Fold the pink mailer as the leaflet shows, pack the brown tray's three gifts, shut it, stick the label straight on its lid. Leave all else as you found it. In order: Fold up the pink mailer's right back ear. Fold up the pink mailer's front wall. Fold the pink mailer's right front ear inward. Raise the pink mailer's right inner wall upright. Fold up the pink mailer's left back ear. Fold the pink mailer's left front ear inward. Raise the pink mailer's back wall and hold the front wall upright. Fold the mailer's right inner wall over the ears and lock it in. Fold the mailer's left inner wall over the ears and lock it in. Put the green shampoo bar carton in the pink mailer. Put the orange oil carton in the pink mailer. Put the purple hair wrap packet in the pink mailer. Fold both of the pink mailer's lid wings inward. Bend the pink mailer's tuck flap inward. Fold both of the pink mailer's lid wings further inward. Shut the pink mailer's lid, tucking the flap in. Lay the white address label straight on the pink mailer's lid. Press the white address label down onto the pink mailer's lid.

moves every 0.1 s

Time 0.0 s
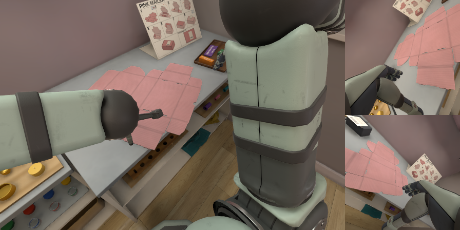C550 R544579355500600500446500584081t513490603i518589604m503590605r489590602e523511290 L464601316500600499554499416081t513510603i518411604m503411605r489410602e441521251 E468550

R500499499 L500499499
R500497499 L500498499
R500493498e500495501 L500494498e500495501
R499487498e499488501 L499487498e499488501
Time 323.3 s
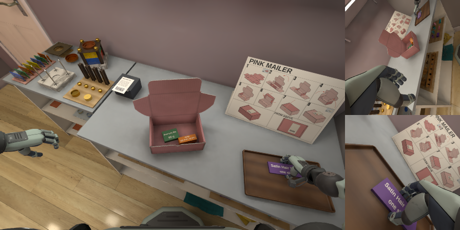C555 R620674303500600502511498599047t513509604i518569606m503568606r489568602e625562255 L401624299497600508422503437035t513484605i518437605m504437605r489437602e402519252 E500554

hold
Ri500497499m500497499
hold
hold
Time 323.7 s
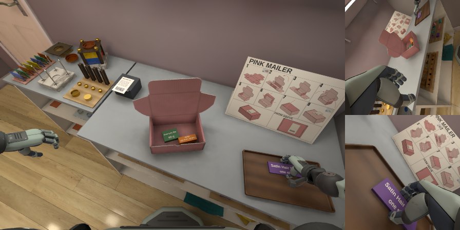C555 R620674303500600502511498599045t513510605i517568605m503568605r489567602e625562255 L401624299497600508422503437035t513484605i518437605m504437605r489437602e402519252 E500554

Ri500497500
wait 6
R499497499
R500493499
R500487500
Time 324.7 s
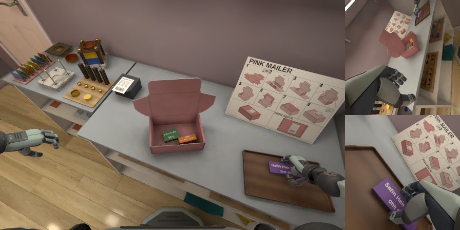C555 R620672303500600502511498599045t513510605i517568605m503568605r489567602e624561255 L400624299497600508422502437035t513484605i518437605m504437605r489437602e402519252 E500554

R499481500
R499476500
R499473499
R500476499
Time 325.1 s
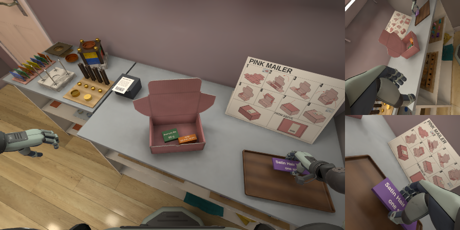C555 R620662303500600502511498599045t513510605i517568605m503568605r489567602e620551259 L401624299497600508422503437035t513484605i518437605m504437605r489437602e402519251 E500554

R500483499
R500491499
hold
hold
hold
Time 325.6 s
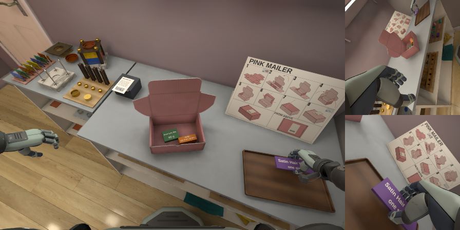C555 R620659303500600502511498599045t513510605i517568605m503568605r489567602e618546260 L401624299497600508422503437035t513484605i518437605m504437605r489437602e402519251 E500554

R495493502500499500500
R490486506500498500500
R482476511500496500500
R475470515500495500500
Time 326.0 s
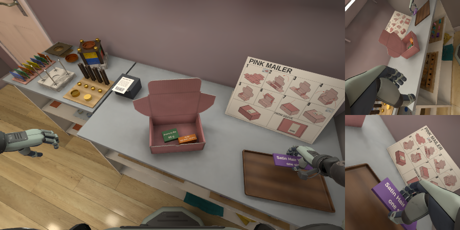C555 R616654306500600502508498600045t513510605i517568605m503568605r489567602e615541261 L400624299497600508422502437035t513484605i518437605m504437605r489437602e402519252 E500554

R467472520500494500500e480475509
R461480523500493500500
R457489526500492500500
R455496527500492500500
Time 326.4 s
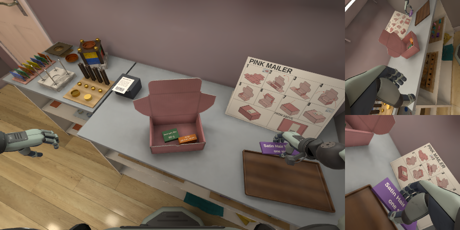C555 R601645316500600502498498600045t513510605i517568605m503568605r489567602e607533267 L401624299497600508422503437035t513484605i518437605m504437605r489437602e402519252 E500554

R454500528500492500500
R454500529501492500500
R453499529501492501500
R453499528500492501500
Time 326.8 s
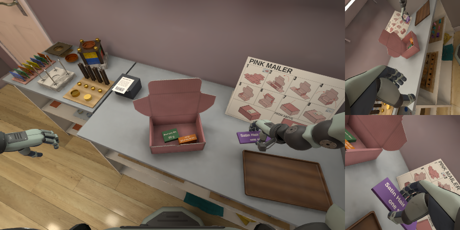C555 R581645328499600502486498599045t513510605i517568605m503568605r489567602e597533279 L401624299497600508422502437035t513484605i518437605m504437605r489437602e402519251 E500554

R453499528500492500500
R453499527501493500500
R452499523501494501500
R450499517500495501500
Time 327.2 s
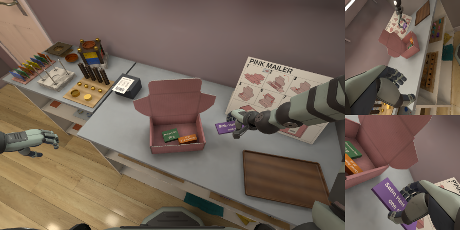C555 R560645339499600502476498597045t513510605i517568605m503568605r489567602e583534290 L401624299497600508422503437035t513484605i518437605m504437605r489437602e402519251 E500554

R448499509500496500500
R447499504501497500500
R446498502501498500500
R445499501500498500500
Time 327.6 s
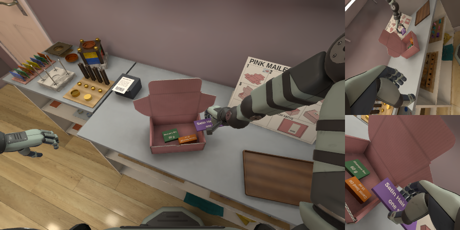C555 R537645342499600502472498596045t513510605i517568605m503568605r489567602e565534296 L401624298497600508422503437035t513484605i518437605m504437605r489437602e402519251 E500554

R445499501500498500500
R446499501500498501500
R447499501500498501500
R448501501501498500500
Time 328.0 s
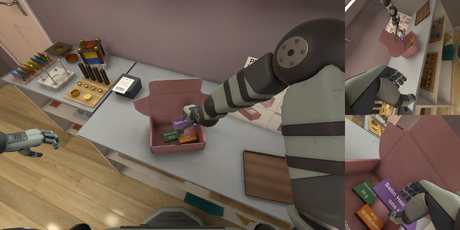C555 R514645342499600502469498595045t513510605i517568605m503568605r489567602e547536297 L401624299497600508422503437035t513484605i518437605m504437605r489437602e403519251 E500554

R455507500501498500500
R464514499e477521506
R479524500e492529513
R492530500e499533515
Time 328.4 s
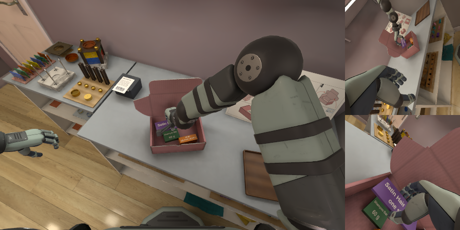C555 R498651343499600502467498594045t513510605i517568605m503568605r489567602e538544300 L401624299497600508422503437035t513484605i518437605m504437605r489437602e403519251 E500554

R499527500
R501519499
R501509498
hold
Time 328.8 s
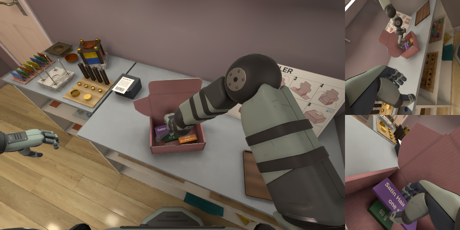C555 R497660343499600502467498594045t513510605i517568605m503568605r489567602e537552302 L401624298497600508422503437035t513484605i518437605m504437605r489437602e403519251 E500554

hold
R501499499
hold
hold
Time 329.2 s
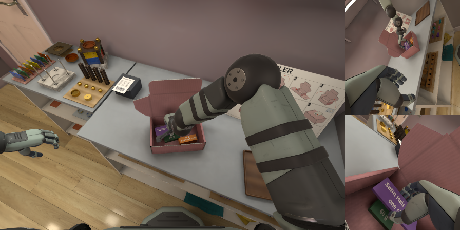C555 R497660343499600502467497594045t513510605i517568605m503568605r489567602e537552302 L401624299497600508422503437035t513484605i518437605m504437605r489437602e403519251 E500554

R501499499
R502499499
hold
hold
hold
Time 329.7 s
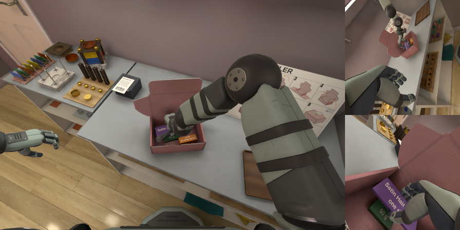C555 R498660343499600502467497594045t513510605i517568605m503568605r489567602e537552302 L401624299497600508422503437035t513484605i518437605m504437605r489437602e403519251 E500554

R501503499
R502508499
R503514498
R503517498
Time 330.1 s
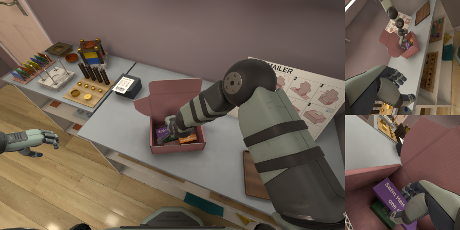C555 R498665343499600502467498594045t513510605i517568605m503568605r489567602e537555303 L401624299497600508422503437035t513484605i518437605m504437605r489437602e403519251 E500554

R502515498e501515504
R502511498e504513504
R502506499e503510503
Re501504501
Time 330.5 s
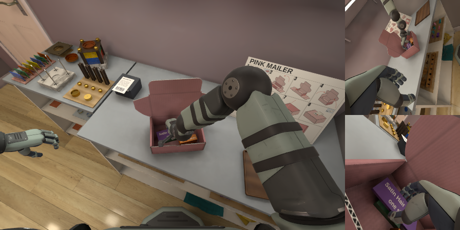C555 R498669342499600502467497594045t513510605i517568605m503568605r489567602e538560305 L401624298497600508422503437035t513484605i518437605m504437605r489437602e403519251 E500554

hold
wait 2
R501500499
R501501499
R501501499
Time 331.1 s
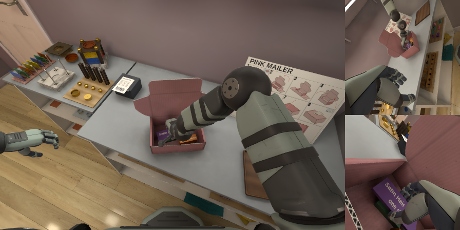C555 R498669343499600502467497594045t513510605i517568605m503568605r489567602e538560305 L401624299497600508422503437035t513484605i518437605m504437605r489437602e403519251 E500554

R501501499
R501501499
R501501499
R501501499
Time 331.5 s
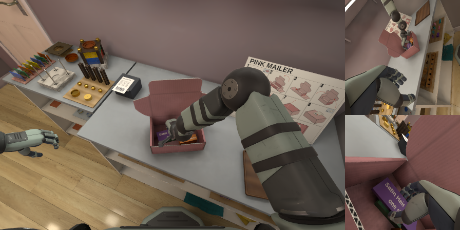C555 R498670343499600502467497594045t513510605i517568605m503568605r489567602e538561305 L401624298497600508422503437035t513484605i518437605m504437605r489437602e403519251 E500554

R501501499
R501501499
R501501499
R501499499
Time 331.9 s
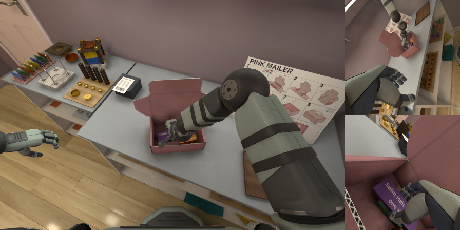C555 R498671343499600502467497594045t513510605i517568605m503568605r489567602e537561305 L401624299497600508422503437035t513484605i518437605m504437605r489437602e403519251 E500554

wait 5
Rt499505499i501498500m500499500r500499500
Rt500502500i500499500r500499500
Rt500499500i500501500m500501500r500501500
hold
Rt500499500i500501500m500501500r500502500
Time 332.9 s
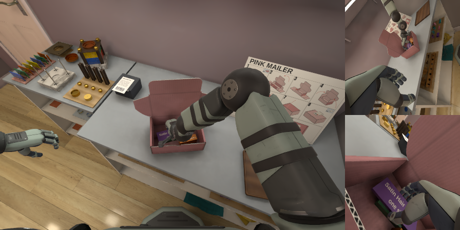C555 R499670343499600502467497594048t513509605i518569605m503569605r489568602e537561305 L401624299497600508422503437035t513484605i518437605m504437605r489437602e403519251 E500554

Rt500499500i500501500m500501500
Rt500497500i500503500m500503500r500503500
Rt500495500i500505500m500506500r500506500
Ri500505500r500506500
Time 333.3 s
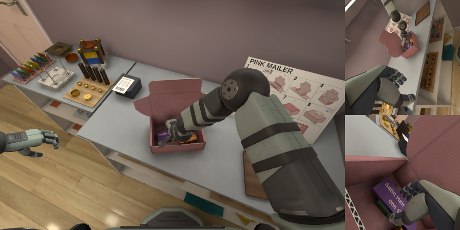C555 R499670343499600502467497594055t513505605i518573605m503573605r489573602e537561305 L401624299497600508422503437035t513484605i518437605m504437605r489437602e403519251 E500554

hold
Rt499499500
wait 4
R501498499
R501495499
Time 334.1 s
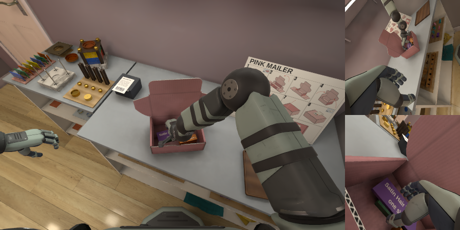C555 R499670342499600502467497594059t512503605i518575605m503575605r489575602e537561305 L401624298497600508422503437035t513484605i518437605m504437605r489437602e403519251 E500554

R500489499
R500482499
R501471499501500499500
R502463499
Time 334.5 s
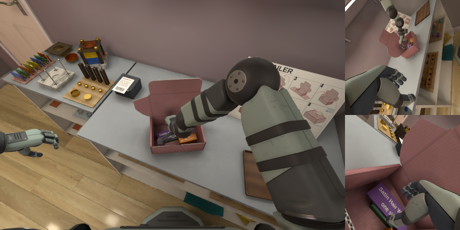C555 R498661342500600503467497594059t512503605i518575605m503575605r489575602e538554303 L401624298497600508422503437035t513484605i518437605m504437605r489437602e403519251 E500554

R507460499500497500500
R514462498499494500500
R524468497500490500500
R532474496500486500500
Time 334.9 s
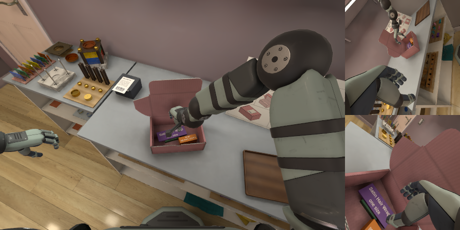C555 R506646342500600503457497590059t512503605i518575605m503575605r489575602e547540299 L401624299497600508422503437035t513484605i518437605m504437605r489437602e403519251 E500554

R537479496499484500500
R538481496499483500500
R538481495499482500500
R538481494499482499500
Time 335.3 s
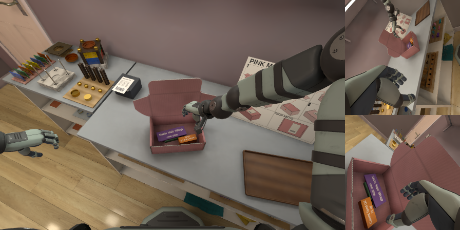C555 R521637340499600501435498576059t512503605i518575605m503575605r489575602e565533295 L401624299497600508422503437035t513484605i518437605m504437605r489437602e402519251 E500554

R538481494500483499500
R538481495500483500500
R537482496499483500500
R534484496499485499500
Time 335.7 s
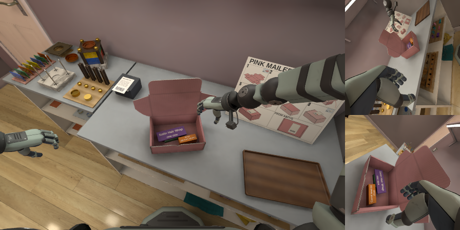C555 R537630339500600501418499558059t512503605i518575605m503575605r489575602e579529287 L401624299497600508422503437035t513484605i518437605m504437605r489437602e402519251 E500554

R525488497500489499500
R516492497500493500500e513501493
R508496498
R503498499500499500500
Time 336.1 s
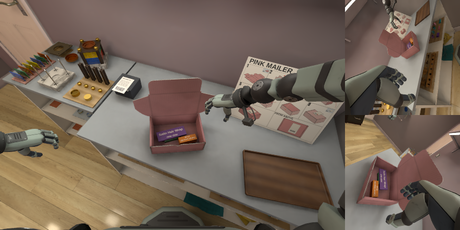C555 R542627338500600501413499550059t512503605i518575605m503575605r489575602e585528284 L401624299497600508422503437035t513484605i518437605m504437605r489437602e402519251 E500554

hold
hold
hold
hold
R500499500500497500500t500497500i500503500m500503500r500504500 L506499502500503501500t500503500i500497500m500497500r500496500
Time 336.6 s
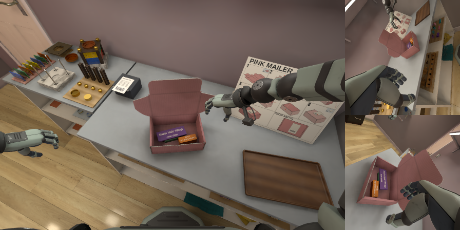C555 R542627338500600501413499550059t512503605i518575605m503575605r489575602e585528284 L401624299497600508422503437035t513484605i518437605m504437605r489437602e402519251 E500554

R500498501501494499500t500493500i500507500m500507500r500507500 L512498505501506501500t500507500i500493500m500493500r500493500e508498514
R500496502503490498500t500490500i500510500m500510500r500510500 L520497510502510502500t500510500i500490500m500490500r500490500e517497525
R500495503503487498500t500489499i500510499m500511500r500508500 L528496515502513503500t500511500i500489500m500489500r500489500e524496532
R499495503503484498500i500507499m500508500r500506500 L533496517502516503500t500512500i500489500m500489500r500488500e525496529
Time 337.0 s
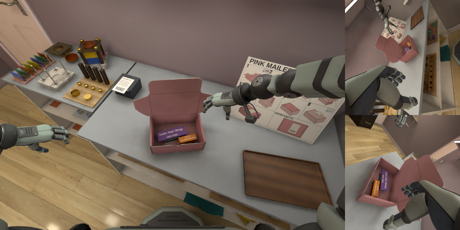C555 R542625339502600504407500538079t512493604i518585605m503585605r489585602e584528285 L408623303495599510414501448053t513493605i518428605m504427605r489427603e409518260 E500554

R499494503504483498500m500505500r500505500 L535495518502517503500t500512500i500489500m500489500r500488500e522497522
R499494503505482498500 L535495518503517503500t500512499i500490500m500489500r500489499
R499493503504482498500 L535495518503517503500t500510498i500493499m500490500r500490499
R499494503504482497500 L535495518503517504500i500494499m500493500
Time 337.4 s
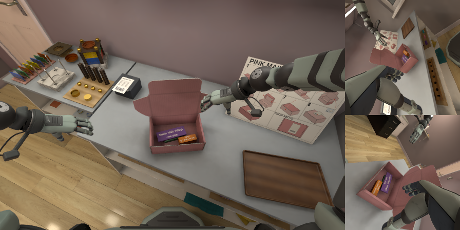C555 R541623341503599511401502512081t512490603i518589604m503590605r489590602e581528286 L422621312494599515404498472081t513507604i518414605m503414605r489413602e418516268 E500554

R499494503504483497500 L535495519502517504500
R499494503504483498500 L534495519503517503500r500499500
R499494503504483498500 L534496518503518503500
R498494503504482498500 L534495518503518503500
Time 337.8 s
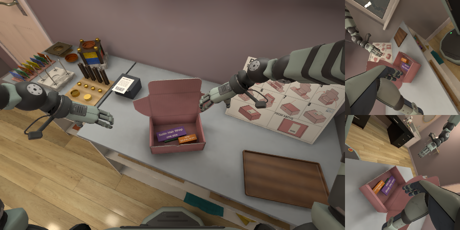C555 R541621343503598517401506486081t512490603i518589604m503590605r489590602e577528288 L437619320493598521400493497081t513511603i518412605m503410605r489410602e428516274 E500554

R498493503504482497500 L535495518502517503500
R499494504505483497500 L535495518502517503500e517505512
R499494504505483498500 L534496518503517504500e517506512
R499494503504483498500 L533495519503517504500
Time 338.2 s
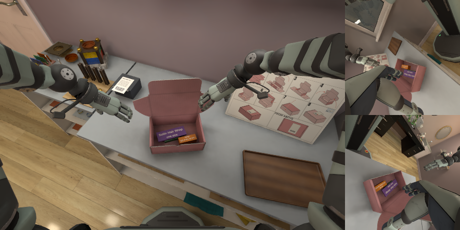C555 R540618345502597525408511462081t512490603i518589604m503590605r489590602e573529289 L451618329494596525403488522081t513511603i518412605m503410605r489410602e436518279 E500554

R499494503504483497500 L534495519503517503500
R499494504504483497500 L534496519503517503500
R497495506504483498500 L532497520502516503500
R493498513503486498500 L528500526502513502500
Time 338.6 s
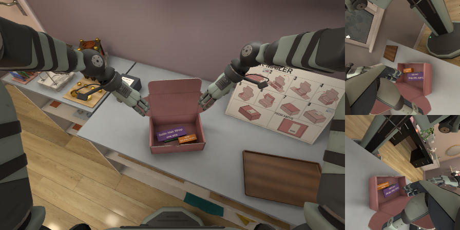C555 R539616348498595530421517441081t512490603i518589604m503590605r489590602e569530291 L465616338496595530413482545081t513511603i518412605m503410605r489410602e445522285 E500554

R488502520502490499500 L524503532502509501500
R485508527501495499500 L518509534501504501500
R484513529501498500500 L513514531
R488518521 L508519521
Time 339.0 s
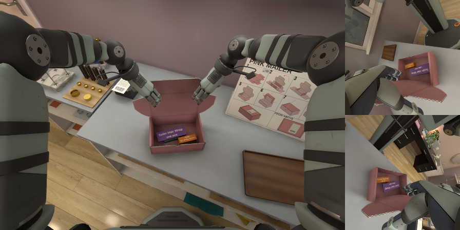C555 R533619358496595532428520433081t512490603i518589604m503590605r489590602e565541299 L474620352497595531417480552081t513511603i518412605m503410605r489410602e446534294 E500554

R493521511 L504521510
R497522502501502500500 L502521502501499499500
R499520498500504501500 L500519498501496498500
R500516497500508502500 L500515497501492497500
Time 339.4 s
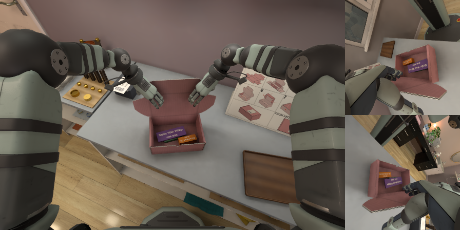C555 R531628362497595532426519435081t512490603i518589604m503590605r489590602e563548302 L475629355497595532415481550081t513511603i518412605m503410605r489410602e447540298 E500554

R500511498500510503500 L500510498500490497500
R500505498500509503500 L500505498500491497500
R500502497500507503500 L500502498500494497500
L500500498501496499500
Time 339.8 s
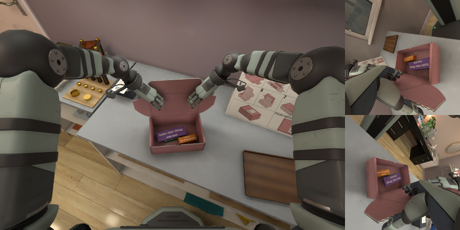C555 R531632361496595532418515445081t512490603i518589604m503590605r489590602e566548302 L475632355497595531409485539081t513511603i518412605m503410605r489410602e446540298 E500554

hold
L500499499500500500500
R499500499t501499500
R499500499
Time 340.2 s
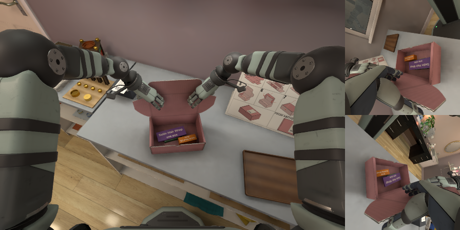C555 R531632361496595532417515446081t512490603i518589604m503590605r489590602e566548302 L475632355497595532409485538081t513511603i518412605m503410605r489410602e446540298 E500554

hold
Rt500501500
L499499498
R499500498
hold
Rt501503501
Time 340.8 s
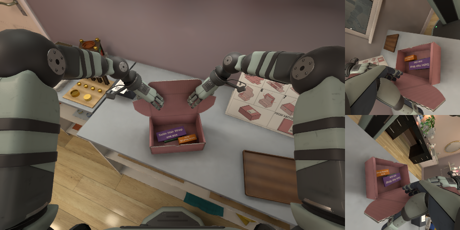C555 R531632361496595532417515446081t512487602i518589604m503590605r489590602e566548302 L475632355497595532409485538081t513511603i518412605m503410605r489410602e446540298 E500554

hold
Rt501504502
hold
Rt500504501
hold
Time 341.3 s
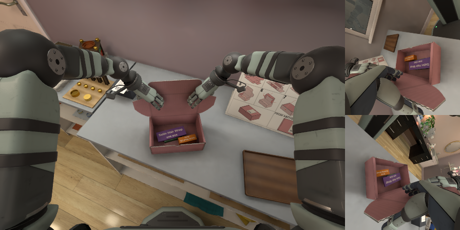C555 R531632361496595532417515446081t513489603i518589604m503590605r489590602e566548302 L475632355497595532409485538081t513511603i518412605m503410605r489410602e446540298 E500554

R500499498500501500500t500503501i500497501m500497500r500497500 L499499498t500492502i500503501m500503500r500504500
R501499497500503501500t500503501i500494501m500494500r500493500 L497499496500498499500t500489502i500506501m500506500r500507500
R502499496500505502500i500491501m500491500r500490500 L496498495500495498500t500486501i500509500m500509500r500510500
R503498495500507502500i500490500m500489500r500488500 L497498495501493498500t500499500i500509500m500511500r500510500
